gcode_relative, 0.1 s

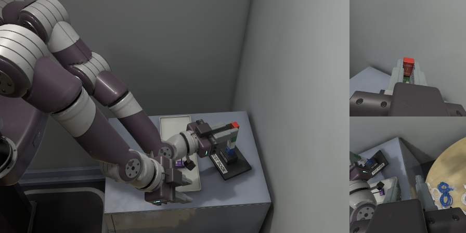R 499 -243 221, 59 16 -79, -5 -97 -23, 32. L 651 -20 167, 92 37 -9, 37 -93 0, 19. Base. Camera 438 -692 1006, 5 66 -75, 100 -6 1

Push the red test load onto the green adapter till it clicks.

T2 G91 G1 X-0.5 Y0.7 Z-1.6 A0.0 B0.0 C0.0 S0.4
